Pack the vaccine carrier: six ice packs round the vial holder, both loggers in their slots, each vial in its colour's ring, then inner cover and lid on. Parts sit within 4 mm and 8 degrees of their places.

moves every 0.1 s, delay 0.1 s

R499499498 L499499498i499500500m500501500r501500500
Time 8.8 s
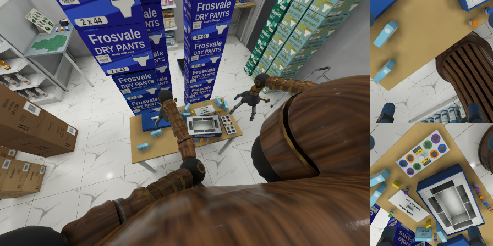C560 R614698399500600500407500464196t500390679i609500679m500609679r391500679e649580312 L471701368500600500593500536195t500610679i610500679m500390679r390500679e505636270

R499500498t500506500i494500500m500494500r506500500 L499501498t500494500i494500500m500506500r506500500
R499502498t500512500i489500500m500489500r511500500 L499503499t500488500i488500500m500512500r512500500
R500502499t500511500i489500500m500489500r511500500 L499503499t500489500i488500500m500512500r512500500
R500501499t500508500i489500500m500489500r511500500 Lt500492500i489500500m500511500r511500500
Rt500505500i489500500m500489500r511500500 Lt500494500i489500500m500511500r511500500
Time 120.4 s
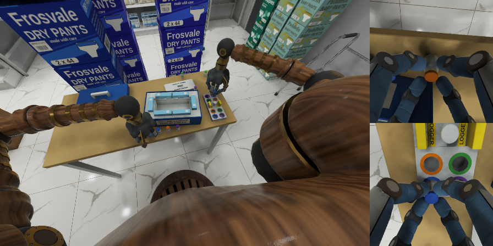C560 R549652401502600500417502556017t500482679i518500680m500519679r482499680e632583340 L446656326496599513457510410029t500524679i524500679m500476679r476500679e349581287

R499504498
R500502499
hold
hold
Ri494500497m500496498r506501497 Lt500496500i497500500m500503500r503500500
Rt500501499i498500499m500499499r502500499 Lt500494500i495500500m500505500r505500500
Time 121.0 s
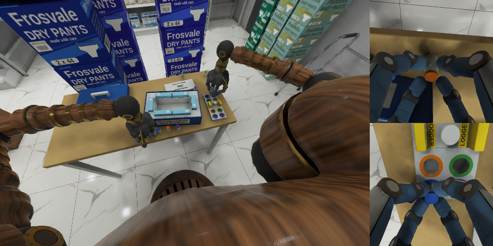C560 R548654401502600500417502556017t500482679i518500680m500519679r482499680e632585340 L446656326496599513457510410029t500524679i524500679m500476679r476500679e349581287

Rt500499500i501500500m500501500r499500500 Lt500494500i495500500m500505500r505500500
Rt500498500i501500500m500501500r499500500 Lt500494500i494500500m500506500r505500500
Rt500498500i502500500m500502500r498500500 Lt500494500i494500500m500506500r506500500
Rt500497500i502500500m500503500r497500500 Lt500499499i497500499m500501499r501500499
Rt500496500i505500500m500504500r495500500 Lt500496497i495500496m500506496r506500496
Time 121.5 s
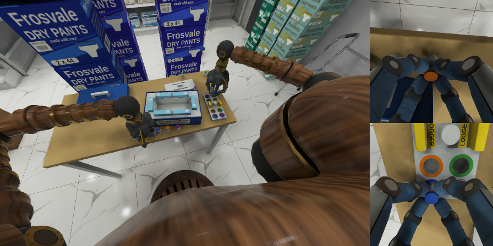C560 R548654401502600500417502556021t500480679i520500680m500520679r480499680e632585339 L446655326496599513457510410017t500517680i518500680m500480681r481500680e349581287

Rt500497500i504500499m500502500r496500499 Lt500495496i493500495m500508495r507500495
Rm500501500
Ri501500500r499501500 Li494500497r506500497
R499498499r500501500 L500498499
R499493499i499500500 L500490499e499491502
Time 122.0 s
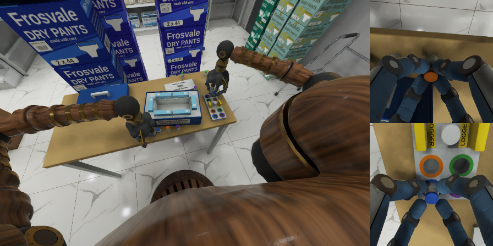C560 R548654401502600500417502556027t500477679i524500679m500523679r476500679e631585339 L446655326496599513457510410016t500517679i518500679m500481679r482500679e349581287

R499487500 L500480499
R499480505e497487507 L501468499500501501500
R497475511 L504458501
R495473518 L513457505
R494473523500500501500 L524461509e520479527
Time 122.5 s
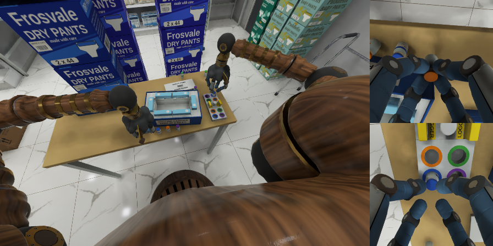C560 R548646404502600500417502556027t500476679i523500679m500523679r476500679e631579342 L447642326495599513456510411016t500517679i518500679m500481679r482500679e349572290

R494474526 L533469513e529481534
R494475527e490491511 L540478515500501500500e535486537
R493477528e481487519 L544486516e540491536
R492476528e479483520 L545490517e542494534
R492476528501500500500e479484518 L545494517500501499500e542498532
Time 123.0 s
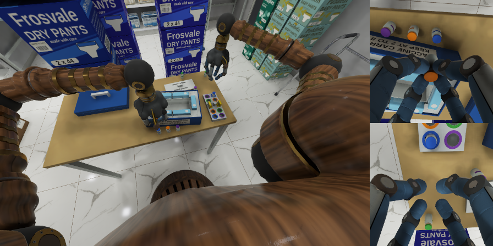C560 R544633419501600499417501556027t500476679i523500679m500523679r476500679e622572351 L466627334495599513455509411016t500517679i518500679m500481679r482500679e367563309

R493477528 L545497517e543499528
R494480526 L545499517e543500525
R494483523 L545500517e544501523
R494487520 L546500517501501499500e544501521
R495491515 L546500517e544501518
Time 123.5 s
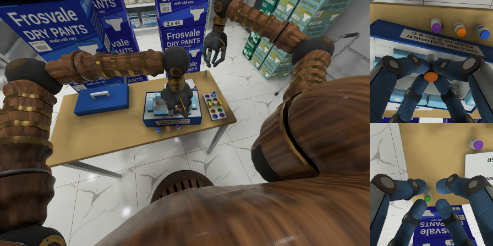C560 R541621435500600499417501556027t500476679i523500679m500523679r476500679e610563360 L494625345495599512454509411016t500517679i518500679m500481679r482500679e397561326

R497496509 L545501517e544502515
R498501504 L545502518e545502513
L545504518501501500500e545502510
R500500499 L545506518e545503508
L544509517501501499500e544505506
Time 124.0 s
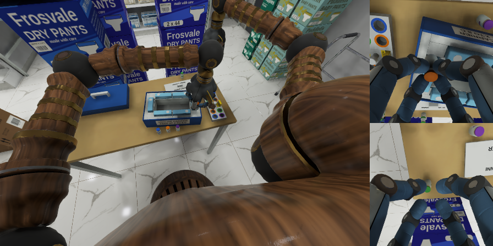C560 R539621440500600500417501556027t500476679i523500679m500523679r476500679e607562361 L518626354495599512453508412016t500517679i518500679m500481679r482500679e418561332

R499498499 L542513517i494501497r506499497
R499498499500500501500 L539520515502501499500
L534527513
L522531509e525515499
L511531505501501499500
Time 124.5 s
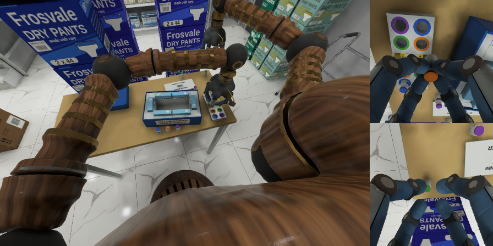C560 R539620440500600500417500556027t500476679i523500679m500523679r476500679e607562361 L542637364495599512452508413016t500517679i518500679m500481679r482500679e444567333

L503524502
L499516499
L498508499
hold
hold
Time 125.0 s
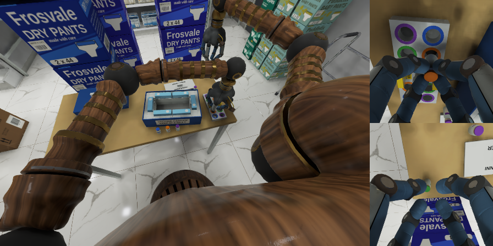C560 R539619440500600500417500556027t500476679i523500679m500523679r476500679e607562361 L544647365496599513452509413016t500517679i518500679m500481679r482500679e445571333

L500500497503500500500
L500501495505500501500
L500501495506500501500
L500500495506500501500
L500500497
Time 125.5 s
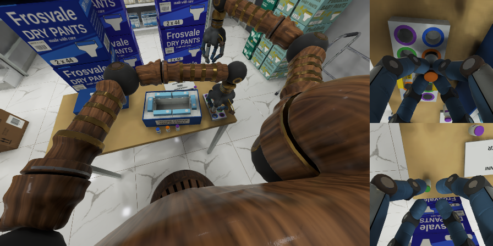C560 R539620440500600500417500556027t500476679i523500679m500523679r476500679e607562361 L544647364495598519451514414016t500517679i518500679m500481679r482500679e445571333

L500502498
L499504499
L499504499
L499505499t500496498i494499497m499508496
L499505498e503500500
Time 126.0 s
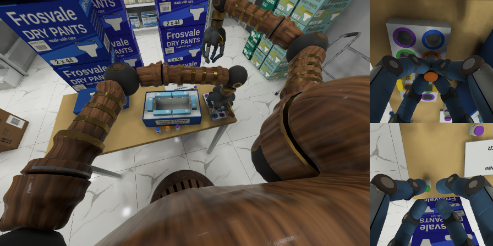C560 R539620440500600500417500556027t500476679i523500679m500523679r476500679e607562361 L544649364494597522451516414016t500517679i518500679m500481679r482500679e445572333

L500505498e501501499
L500505499
L499506499
L499505499501500500500
L499502499
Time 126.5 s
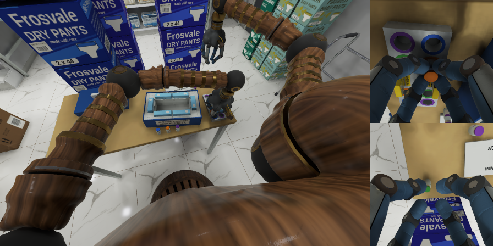C560 R539621440500600500417500556027t500476679i523500679m500523679r476500679e607563361 L544655364494597522451516414016t500517679i517499679m500481679r482500679e445574333

hold
hold
Lt500498499i497500499m500504498r503500499
Lt500499500i499500500m500501500r501500500
Lt500501500i501500500m500499500r499500500
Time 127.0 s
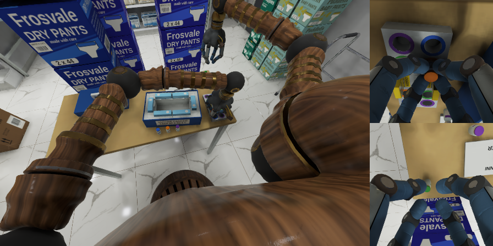C560 R539621440500600500417500556027t500476679i523500679m500523679r476500679e607563361 L544655364495597522451517414016t500517679i518499679m500481679r482500679e445575333

Lt500502500i502500500m500498500r498500500
Lt500503499i503500499m500498499r498500499
Lt500503500i503500500m500497500r497500500
Lt500505500i504500500m500496500r496500500
Lm500498500r497500500
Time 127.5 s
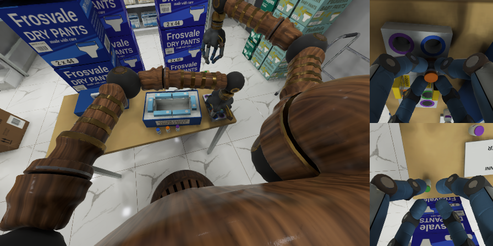C560 R539621440500600500417500556027t500476679i523500679m500523679r476500679e607563361 L544655364494597522451517414023t500520679i521499679m500478679r478500679e445575333

hold
hold
R499500501500501500500 L499494499
R499503506500503500500 L498486498499500500500
R499509512500506500500 L492478496498500500500
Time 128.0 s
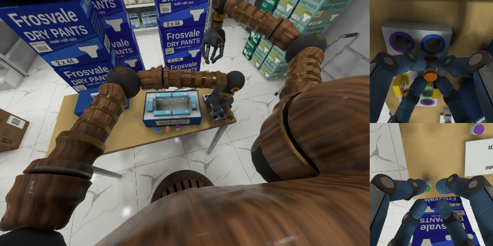C560 R539621441499600500418500557027t500476679i523500679m500523679r476500679e607563361 L544653364494597522451517414028t500524679i523499679m500476679r476500679e445574333

R499514519501508499500 L481472493497500499500e479488502
R499519523501510499500 L471470491496500499500e470485502
R499524524500512500500 L464470489495500499500e464489500
R500528521501513500500 L462472487494500499500e461492498
R500529516501512500500 L461474487494500499500e463490497
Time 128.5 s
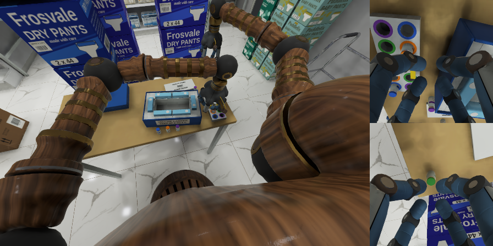C560 R539632453500600499430501572027t500476679i523500679m500523679r476500679e598567366 L530638359497599516451512413028t500524679i523499679m500476679r476500679e432568333

R500528509501510500500 L461476487494500499500
R500523504501508499500 L460475487495500499500
R500518500501505499500 L459476486495500500500
R499513499 L460478487494500500500e464494491
R500506499 L464481488494500500500e468495491
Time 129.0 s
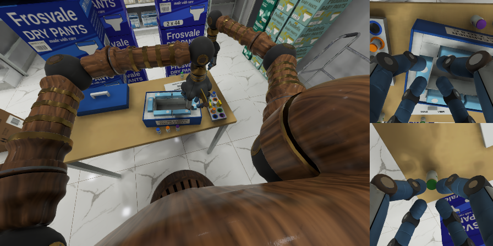C560 R539645457500600499442501581027t500476679i523500679m500523679r476500679e594574367 L509624352499600506451505413028t500524679i523499679m500476679r476500679e409563330

R500502498 L469485489495500500500e472497491
L477492492497500500500e479498492
L485499494498500500500e487503495
L492502497
hold
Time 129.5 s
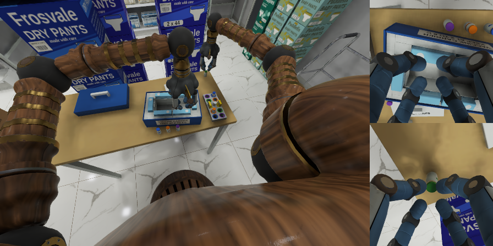C560 R540647457500600500442500581027t500476679i523500679m500523679r476500679e594575367 L496620348500600500451500413028t500524679i523499679m500476679r476500679e395562325

hold
L499499498
hold
hold
R499508499
R498517498
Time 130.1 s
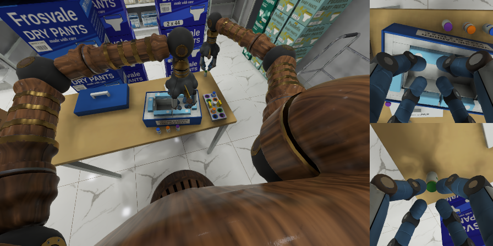C560 R540647457500600500442500581027t500476679i523500679m500523679r476500679e594575367 L495620348500600500451500413028t500524679i523499679m500476679r476500679e395561325

R498518498e495508500
R499514499501500501500
R500507499
hold
hold
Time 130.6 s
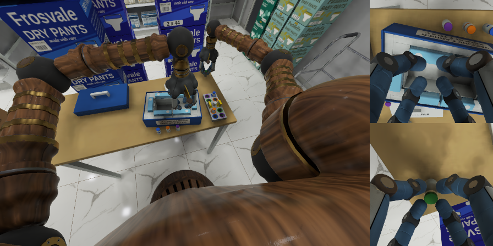C560 R539655457499600500442500581027t500476679i523500679m500523679r476500679e594579367 L495620348500600500451500413028t500524679i523499679m500476679r476500679e395561325

hold
Rt500503500i496500500m500497500r503500500
Rt500505500i494500500m500495500r505500500
Rt500505500i494500500m500495500r505500500
Rt500505500i494500500m500494500r506500500
Rm500494500r506500500
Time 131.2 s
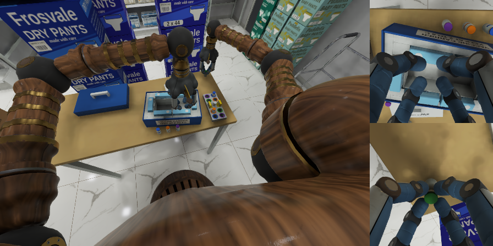C560 R539655457499600500442499581018t500481679i518500680m500519680r480500680e594579367 L495620348500600500451500413028t500524679i523499679m500476679r476500679e395561325

Rt500503498i495500497m500495497r505500497
R499498498t500504497i492500495m500493495r507500495 L499500498
R499491496 L495503496501501500500
R500482492500501500500i493500496 L490506493502502500500
R500479478500503500500m500495497r506500497 L484509489503502500500
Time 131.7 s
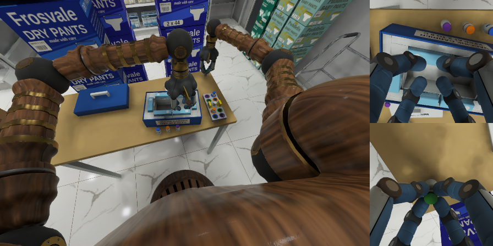C560 R539653456499600500442499581017t500482679i517500679m500518679r481500679e594579366 L494621347500600501450501413028t500524679i523499679m500476679r476500679e394562324

R499482462500504500500e526497488 L479512486504503501500
R500487452500505500500e531499484 L476516483505503501500
R500491448499506500500e530503482 L474518482505503501500
R499494446499506500500e527506482 L472519482505504501500
R499495446499505500500e526506481 L471519482506504502500
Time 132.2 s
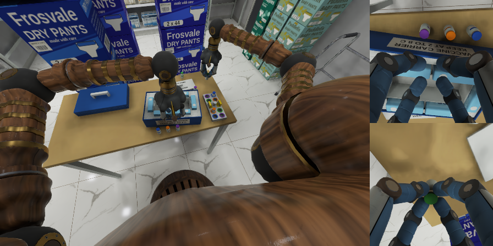C560 R539645431500600502451499587017t500482679i517500679m500518679r481500679e614578356 L480631339499599511444508417028t500524679i523499679m500476679r476500679e378567316

R499497446498505500500e523508481 L472519482506504502500e473506482
R500498445498506500500e521508482 L473519482505504501500e474506479
R500498445498506500500e520509481 L474519483505503501500
R499499447499505500500e518508482 L476518485505503501500
R499501453499505500500e515508484 L481516487504503501500
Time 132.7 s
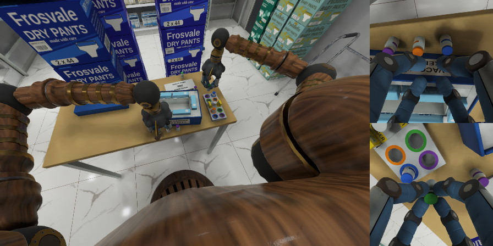C560 R539644404500600501459499591017t500482679i517500679m500518679r481500679e625581347 L466641331498598521439516422028t500524679i523499679m500476679r476500679e366570308

R499503460498504500500e510508488 L485513490503502501500
R499505472498503500500e506508492 L491510494502501501500
R499507484e504506495 L496508497
R500505492 L498504498
hold
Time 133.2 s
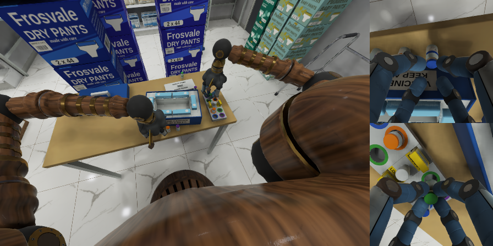C560 R539647389500600501464499593017t500482679i517500679m500518679r481500679e631584340 L461647328497597525437518425028t500524679i523499679m500476679r476500679e360573302

hold
hold
R499502500498500500500 L500505501500501500500
R499505500497500500500 L499511503
R499506499 L498514504501501500500
R499505499 L498514503501501500500
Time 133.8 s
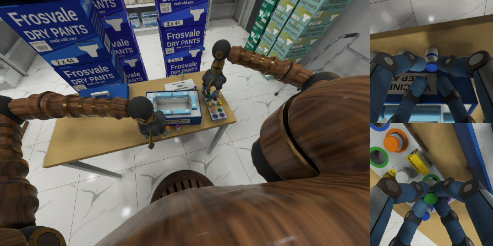C560 R539649388500600497464503593017t500482679i517500679m500518679r481500679e630586340 L461651329497597525436518425028t500524679i523499679m500476679r476500679e359576301

R499505499 L499512501
R499505499 L500509499
R500505499
R500505499
R500505498
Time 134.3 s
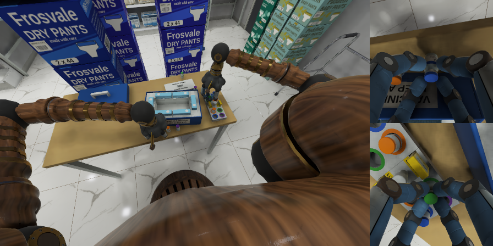C560 R539652388500600497464503593017t500482679i517500679m500518679r481500679e630587340 L460656330497597526435518426028t500524679i523499679m500476679r476500679e359578300

R500504498
R499502499
hold
hold
hold
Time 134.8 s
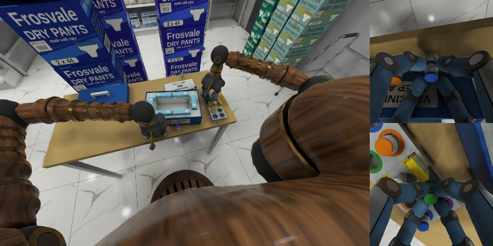C560 R539654388500600497464503593017t500482679i517500679m500518679r481500679e630589340 L460656330498597526435518426028t500524679i523499679m500476679r476500679e359578300

Rt500502499i497500498m500498499r503500498 L500500499t500495500i495501500m500505500r504500500
Rt500501500i499500500m500499500r501500500
Rt500499500i501500500m500501500r499500500 Lt500495500i495500500m500505500r505500500
Rt500498500i502500500m500502500r498500500 Lt500495500i495500500m500506500r505500500
Rt500497500i502500500m500502500r498500500 Lt500495500i495500500m500501500r505500500
Rt500497500i503500500m500503500r497500500 Lt500499499i499500499m500503498r502500499
